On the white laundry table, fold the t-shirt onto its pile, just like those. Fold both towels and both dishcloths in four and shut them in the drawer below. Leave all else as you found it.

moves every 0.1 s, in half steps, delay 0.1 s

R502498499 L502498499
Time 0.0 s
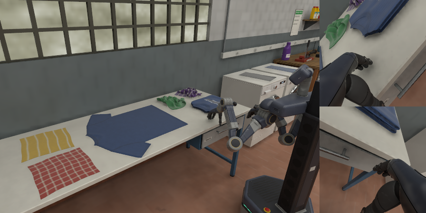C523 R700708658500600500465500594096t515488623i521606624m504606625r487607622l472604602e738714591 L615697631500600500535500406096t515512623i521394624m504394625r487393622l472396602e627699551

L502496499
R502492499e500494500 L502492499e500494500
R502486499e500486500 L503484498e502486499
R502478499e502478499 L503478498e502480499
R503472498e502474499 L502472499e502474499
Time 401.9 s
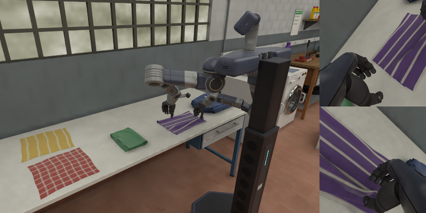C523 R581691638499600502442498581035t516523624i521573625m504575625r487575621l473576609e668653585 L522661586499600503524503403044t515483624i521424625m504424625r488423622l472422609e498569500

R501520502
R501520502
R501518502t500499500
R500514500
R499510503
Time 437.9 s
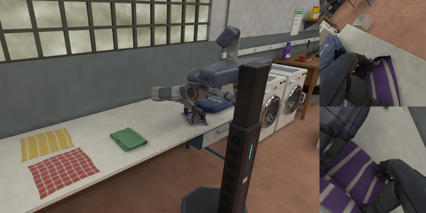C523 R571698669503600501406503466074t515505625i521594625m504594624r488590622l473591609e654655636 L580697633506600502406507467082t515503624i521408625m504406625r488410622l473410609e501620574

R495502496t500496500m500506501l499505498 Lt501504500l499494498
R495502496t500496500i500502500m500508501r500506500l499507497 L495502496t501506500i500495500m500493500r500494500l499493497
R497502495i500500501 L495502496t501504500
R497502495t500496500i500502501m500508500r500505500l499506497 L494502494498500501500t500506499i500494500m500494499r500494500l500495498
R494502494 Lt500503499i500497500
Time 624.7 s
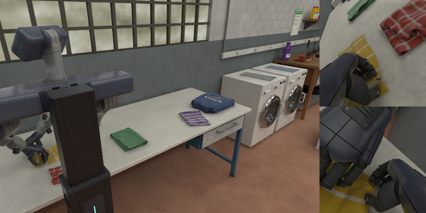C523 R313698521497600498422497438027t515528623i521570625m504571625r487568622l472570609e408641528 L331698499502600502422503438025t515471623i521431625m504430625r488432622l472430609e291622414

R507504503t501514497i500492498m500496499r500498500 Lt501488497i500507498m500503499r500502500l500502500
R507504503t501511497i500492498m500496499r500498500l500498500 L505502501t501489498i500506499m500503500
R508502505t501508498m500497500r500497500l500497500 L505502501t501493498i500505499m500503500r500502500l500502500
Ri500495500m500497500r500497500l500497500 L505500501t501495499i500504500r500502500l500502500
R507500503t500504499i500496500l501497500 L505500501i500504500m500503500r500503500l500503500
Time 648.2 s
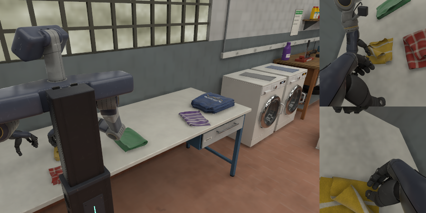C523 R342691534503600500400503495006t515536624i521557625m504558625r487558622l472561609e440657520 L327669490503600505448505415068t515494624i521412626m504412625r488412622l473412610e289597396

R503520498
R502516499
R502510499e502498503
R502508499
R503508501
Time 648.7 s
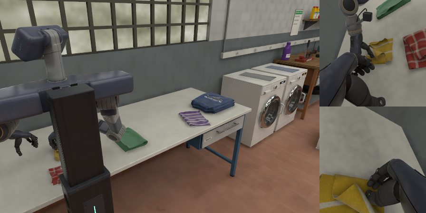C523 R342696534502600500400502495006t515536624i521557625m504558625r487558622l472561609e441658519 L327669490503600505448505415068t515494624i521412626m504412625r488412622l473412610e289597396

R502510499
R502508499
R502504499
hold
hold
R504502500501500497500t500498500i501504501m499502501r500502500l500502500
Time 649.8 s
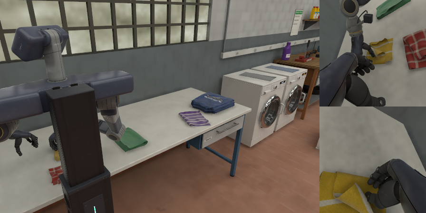C523 R343697534506600501400506496016t515532624i521562625m504563626r487563622l472565609e441657519 L327669490503600505448505415068t515494624i521412626m504412625r488412622l473412610e289597396

R509502499t500496500i500509500m500507500r500504500l500504500
R507504500t500496500i500509500m501506500r500504500l500504500
R507504500498500501500t500496500i500509500m501506500r500504500l500504500
R509502499t500495500i500509501m501507500r500504500l500504500
R509502499500500500500i500508501r500503500l500504500
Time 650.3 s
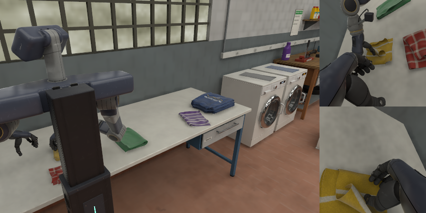C523 R345697534505600500400505495031t515526624i521572625m504572625r487569622l472571609e442658519 L327669490503600505448505415068t515494624i521412626m504412625r488412622l473412610e289597396

Rt500495500i500508500m500506500r500505500l500505500
R506504499
R509504499500500500500t500495500i500507500m499505500r500505500l500504500
R509502499
R507502500t500495500i500506501m500504501r500504500l500504500
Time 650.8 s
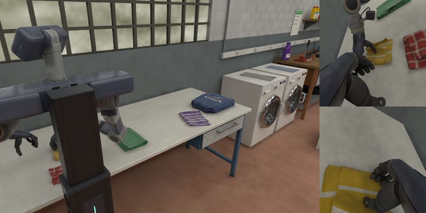C523 R346697534504600500400504495045t515519624i521579625m504580625r487576622l472577609e443659517 L327669490503600505448505415068t515494624i521412626m504412625r488412622l473412610e289597396

R507502500
R509502499500500500500t500495500i500506500m500504501r500504500l500504500
R509504499m500502500l500503500
Rt501496500i500505500m500503500r500504500l500504500
R506502499i500504500
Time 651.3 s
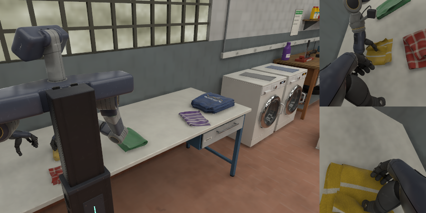C523 R348697534503600500400503495056t514513624i521585625m504584625r487581622l472583610e444659516 L327669490503600505448505415068t515494624i521412626m504412625r488412622l473412610e289597396

R509502499500500500500i500503500
Rt500499500i500501500
Rt500502500i500502500m500501500r500498500l500498500
Rt500506500i500497500m500498500
Rt500511499i500494500m500496499
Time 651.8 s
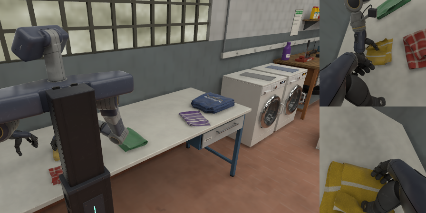C523 R348697534503600500400503495060t515512624i521587625m504587625r487582622l472584610e445660514 L327669490503600505448505415068t515494624i521412626m504412625r488412622l473412610e289597396

Rt500512498i500492500
Rt500507499m500496500r500497500l500498500
Ri500496500m500496500r500495500l500496500
Rt500487501i500502500m500500501r500503500l500503500
Ri500504500
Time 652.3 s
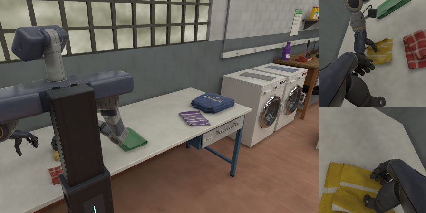C523 R349697534503600500400503495042t515524623i521580625m504581625r487578622l472580610e445660515 L327669490503600505448505415068t515494624i521412626m504412625r488412622l473412610e289597396

hold
Ri501503500m500501500
Rt500496500i501505500m500504500r500503500l500502500
R504502500i501506500
R506502499t500496500i500508500m500506500r500504500l501502500
R508502498t500497500m499505500l501502500
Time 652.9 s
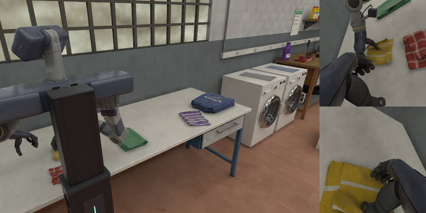C523 R349697534503600500400503495061t515509624i521585625m504585625r487585622l472587609e445660514 L327669490503600505448505415068t515494624i521412626m504412625r488412622l473412610e289597396

R507502500t500495500i500507500m499506500r500504500l501503499
R507502500m500505500l500503499
R507502500t500495500i500507499m500506500r500505500l499505498
R507500500l499505498
R506500499t500496500i500507499m500506500r500505499l499505498
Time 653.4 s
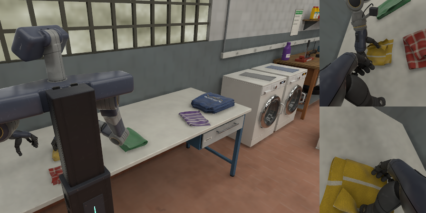C523 R350698534503600500400503496075t515503624i521593625m504593625r487591622l473591609e446661513 L327669490503600505448505415068t515494624i521412626m504412625r488412622l473412610e289597396

R506502499m500504501
R509502499t500496500i500505500m500505501r500504500l499506497
R509500499500500500500l500505498
R506502499t500495500m500505500r500504500l500506497
R506502499i500498501
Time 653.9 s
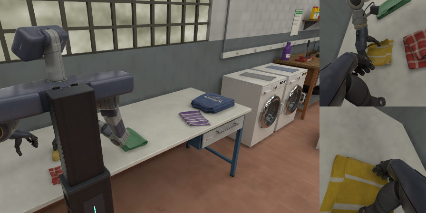C523 R352697534503600501400503496088t515498624i521602625m504600625r487597622l473595607e447661511 L327669490503600505448505415068t515494624i521412626m504412625r488412622l473412610e289597396

R507502500t500496500i500500501m500505500r500504500l499505498
R507502500t500497500m500504500
R507502500500500500500t500496500i500502500m500506500r500504500l499506497
R507502500t500496499i500502499
R506500499t500494498i500504498m500506499r500504500l500504497
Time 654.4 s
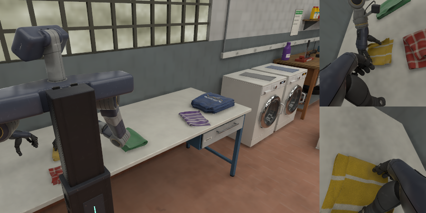C523 R353698534502600501400502496096t515492624i521603625m504605625r487602622l472600605e448662510 L327669490503600505448505415068t515494624i521412626m504412625r488412622l473412610e289597396

R508500498t500494498i500505498
Rt500495498i500506498m500503500
R504500500t500499500i500506498m500501500
Rt500501501m500499501
Ri501500500m500498500
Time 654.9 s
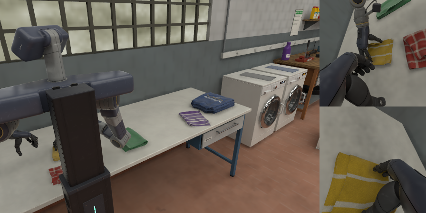C523 R354698534502600501400502496096t515485622i521607624m504611625r487606622l473601604e449662509 L327669490503600505448505415068t515494624i521412626m504412625r488412622l473412610e289597396

Ri500498501m500497501
Rm500496501
hold
Rm500496500
Rm500496500
R504500500
R507496500t500501500m500497500
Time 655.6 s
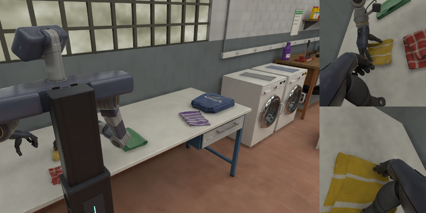C523 R354698534502600501400502496096t515487623i521606624m504607625r487606622l473601604e449662509 L327669490503600505448505415068t515494624i521412626m504412625r488412622l473412610e289597396

R509492499
R509490499
R510490501m500501500
R510490501m500502500
R508488498i500499500m500501500
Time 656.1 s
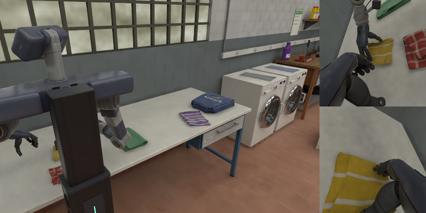C523 R356696535503600501400503496096t515488623i521606624m504604625r487606622l473601604e449662508 L327669490503600505448505415068t515494624i521412626m504412625r488412622l473412610e289597396

R501484497
R495482499t500501501m500499500r501499500l499502499
R493482500
R495482499t500502501i500503499m500498500r500498500
R495482499
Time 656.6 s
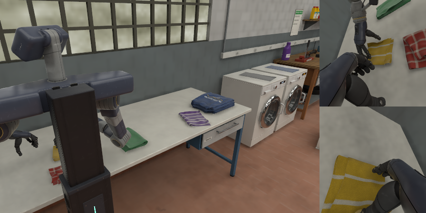C523 R356692534503600501400503496096t515489623i521601626m504605625r488606622l472602604e449662510 L327669490503600505448505415068t515494624i521412626m504412625r488412622l473412610e289597396

R496484500500498500500t500504501i500500499r500495500l500498501
R496486505501492502500t500509502m500498500e497488530
R496486512499488503500t500503500i500503499m500498500r500499500
R497486514498486501500t500504500i501502499m500494501r500495500l500498501
R496486512498486501500t500502499i501495498m500494500l500495502
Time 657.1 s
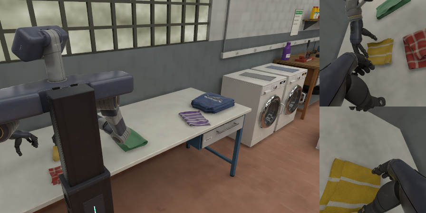C523 R354688536502600501400502490089t515496625i520598627m504602625r488601622l473598605e448659517 L327669490503600505448505415068t515494624i521412626m504412625r488412622l473412610e289597396

R496486512501486502500t500504500i500494499m500495500l500496502
R496484512501486502500t500504500i500494499m500491500r500495500l500495502
R496484512498486501500t500505500i500498499m500495500r500495500
R496486512498488501500t500510500i500496500m500490500r500490500l500495501
R496486512501488502500t500505500i500496500m500495500r500495500l500495501
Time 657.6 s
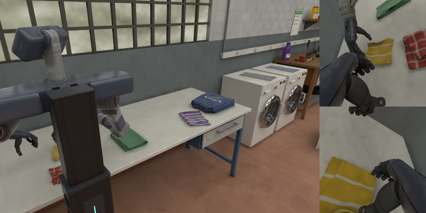C523 R352684539501600500403501477075t515501624i521591626m504591625r488593622l473591608e446655524 L327669490503600505448505415068t515494624i521412626m504412625r488412622l473412610e289597396

R496486512501486502500t500509500i500495500m500495500r500495500l500495500
R496486512500486500500t500504500i500496500m500495500r500495500l500495500
R497488511500490500500t500504500i500496500m500495500
R500492504498494501500t500503500i500495500m500496500r500496500
Rt500506500i500497500m500499500
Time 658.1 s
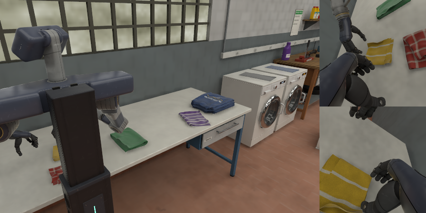C523 R350680543500600501406501465058t515511624i521584626m504583625r488583622l473583609e443650530 L327669490503600505448505415068t515494624i521412626m504412625r488412622l473412610e289597396

Rt499500500m500499500
Rt500504500i500497500m500498500r500499500
R501504497t499500500i500499500m500499500r500497500l500498500
R502520492502498499500t500508499i500496499m500498499
R503532486503494498500t500503500i500495500m500495500r500495500l500496500
